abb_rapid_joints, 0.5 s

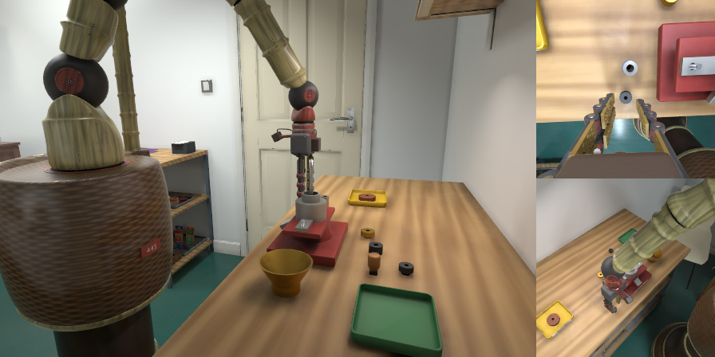R joints -41 20 39 88 0 32 37, 448 365 75, 0 -1 -100, 7 -100 1, 38. Torso joints 263. Base. Camera 755 -520 346, -42 88 -23, 91 42 -3
MoveAbsJ [-41.2,20.4,39.0,88.1,-0.4,32.3,37.3], vmax, fine, tool0;
g_MoveTo 38.5;
Set_torso [263.2];
Set_base [0.0,0.0,0.0];

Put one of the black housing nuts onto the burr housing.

MoveAbsJ [-41.1,20.9,39.4,87.9,-0.2,31.3,37.0], vmax, fine, tool0;
Set_base [-0.2,0.2,0.0];
